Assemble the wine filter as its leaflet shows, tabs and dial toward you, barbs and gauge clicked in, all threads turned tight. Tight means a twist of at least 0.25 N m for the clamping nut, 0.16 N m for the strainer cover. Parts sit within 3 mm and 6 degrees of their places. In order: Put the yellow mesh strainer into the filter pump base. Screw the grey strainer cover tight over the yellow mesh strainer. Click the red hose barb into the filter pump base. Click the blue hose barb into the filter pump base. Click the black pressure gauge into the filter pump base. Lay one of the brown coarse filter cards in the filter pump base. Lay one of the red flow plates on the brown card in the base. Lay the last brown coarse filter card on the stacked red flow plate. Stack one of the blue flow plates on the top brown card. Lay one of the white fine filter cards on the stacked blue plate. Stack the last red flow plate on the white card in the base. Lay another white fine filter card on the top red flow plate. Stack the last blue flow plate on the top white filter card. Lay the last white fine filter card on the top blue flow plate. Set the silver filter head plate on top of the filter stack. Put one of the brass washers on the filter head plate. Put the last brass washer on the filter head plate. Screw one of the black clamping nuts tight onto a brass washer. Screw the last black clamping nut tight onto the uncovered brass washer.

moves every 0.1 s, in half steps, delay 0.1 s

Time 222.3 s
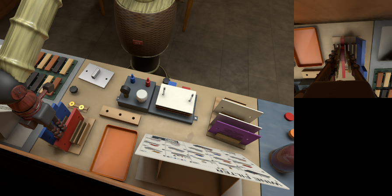C560 R420657309500600500404500528019e460550401

hold
R502496504500500500481
hold
hold
hold
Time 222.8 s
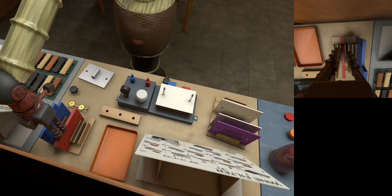C560 R421657309500600500404500528019e460550401

hold
hold
hold
hold
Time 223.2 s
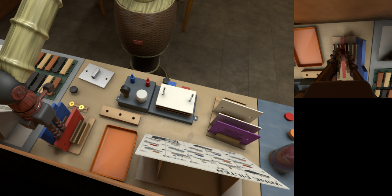C560 R421657309500600500404500528012e460550401

hold
hold
R500492503
R500476503
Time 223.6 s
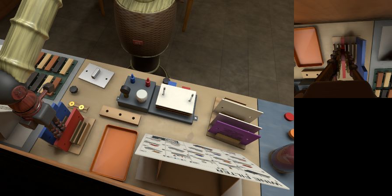C560 R421657309500600500404500528011e460550401

R500454503
R500436503
R504430505
R506438509496494499500
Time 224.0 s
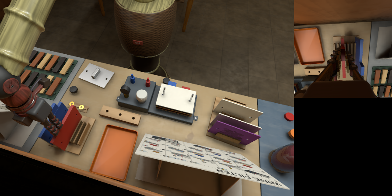C560 R420649309500600500404500528011e460546402

R510446514490486497500
R517460524485478494500
R525466530479472492500
R536472536476470493500
